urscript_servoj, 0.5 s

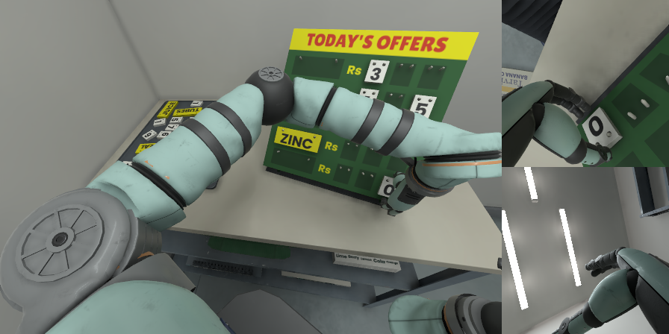R joints 10 11 -36 132 -134 -68 -128, 289 -114 315, 15 44 89, 5 -90 44, 81, tips 13 -10 103, 18 89 104, 3 90 105. L joints 101 26 -84 87 -128 96 66, 526 -12 66, 75 16 -64, 63 13 77, 52, tips 12 -7 105, 18 -72 105, 3 -72 105. Torso joints 212. Base. Head 39 42. Camera 142 52 481, 46 47 -75, 62 -78 -10
servoj([0.1787, 0.1944, -0.6259, 2.3001, -2.3408, -1.1846, -2.2368]) # right
rq_move(0) # right
set_thumb([0.013, -0.010, 0.103]) # right
set_index([0.018, 0.089, 0.104]) # right
set_middle([0.003, 0.090, 0.105]) # right
servoj([1.7568, 0.4563, -1.4695, 1.5232, -2.2417, 1.6839, 1.1557]) # left
rq_move(90) # left
set_thumb([0.012, -0.007, 0.105]) # left
set_index([0.018, -0.072, 0.105]) # left
set_middle([0.003, -0.072, 0.105]) # left
set_torso([0.212])
set_base([0.000, 0.000, 0.0000])
set_head([0.6799, 0.7330])

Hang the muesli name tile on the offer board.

servoj([1.7810, 0.6374, -1.4406, 1.7797, -2.1546, 1.7409, 1.0859]) # left
rq_move(87) # left
set_base([0.000, 0.000, -0.0003])
